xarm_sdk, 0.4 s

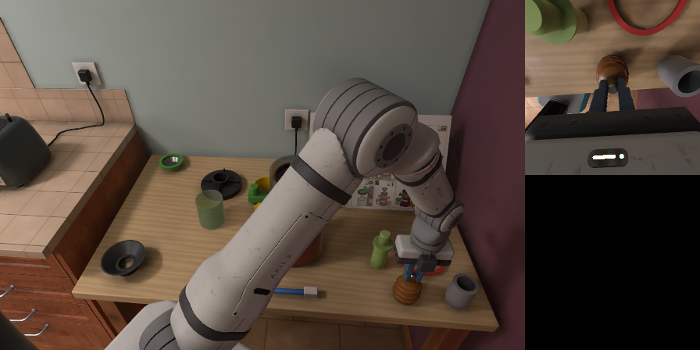R 527 -250 88, 0 -1 -100, 45 -89 0, 15. Base. Camera -56 -226 816, 64 43 -64, 53 -85 -4
arm.set_servo_cartesian([526.6, -250.3, 87.9, 179.7, 0.2, 26.5])
arm.set_gripper_position(116)
base.move(0.0, 0.0, 0.0)

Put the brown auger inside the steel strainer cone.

arm.set_servo_cartesian([526.0, -250.0, 107.7, 179.7, 0.2, 26.5])
arm.set_gripper_position(67)
base.move(0.1, 0.0, 0.0)
